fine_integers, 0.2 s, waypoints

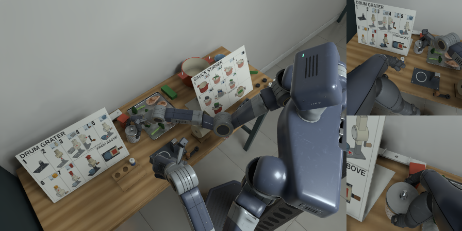R 713 43 77, 17 41 -90, 93 -38 0, 65, tips 15 7 125, 23 88 127, 6 86 125, -10 42 56, -22 41 51. L 399 212 330, -8 -57 -82, -97 -13 18, 93, tips 15 8 124, 23 -100 125, 6 -101 125, -10 -40 67, -22 -39 60. Base. Camera 208 564 1173, 26 -52 -81, -90 -43 -1
71327,4294,7670,-23569,-15817,-5438,6501,1509,733,12512,2296,8841,12746,587,8625,12518,-1014,4241,5619,-2174,4150,5132,39856,21176,33021,19970,-16441,4344,9341,1519,752,12406,2312,-10028,12530,589,-10149,12532,-995,-3991,6679,-2164,-3885,6002,0,0,0

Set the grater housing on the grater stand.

70904,3304,11439,-24027,-15824,-6087,4999,1487,3544,12203,2287,8436,12791,587,6606,12112,-1062,4195,5657,-2119,4109,5176,40250,19790,32859,19010,-17577,4051,8360,1514,131,12427,2413,-9533,12564,593,-9620,12530,-1023,-3985,6704,-2128,-3893,6028,1,4,0
